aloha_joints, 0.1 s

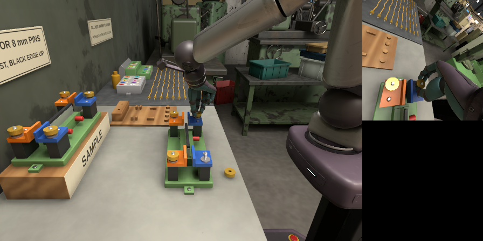R joints -31 32 -53 105 -13 62 108, 428 -175 97, 1 -1 -100, -48 -88 0, 21, tips 16 28 124, 24 64 125, 7 66 125, -10 43 56, -22 42 51. Torso joints 625. Base. Camera 502 531 408, -3 -90 -44, -100 2 1
[-0.549, 0.553, -0.920, 1.831, -0.235, 1.082, 1.877, 0.22, 0.016, 0.028, 0.124, 0.024, 0.064, 0.125, 0.007, 0.066, 0.125, -0.010, 0.043, 0.056, -0.022, 0.042, 0.051, 0.625, 0.000, 0.000, 0.000]

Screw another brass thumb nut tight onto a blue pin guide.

[-0.457, 0.680, -0.929, 1.671, -0.038, 1.344, 2.060, 0.07, 0.017, 0.040, 0.121, 0.023, 0.057, 0.124, 0.006, 0.059, 0.123, -0.011, 0.043, 0.056, -0.022, 0.041, 0.051, 0.625, 0.000, 0.000, 0.000]
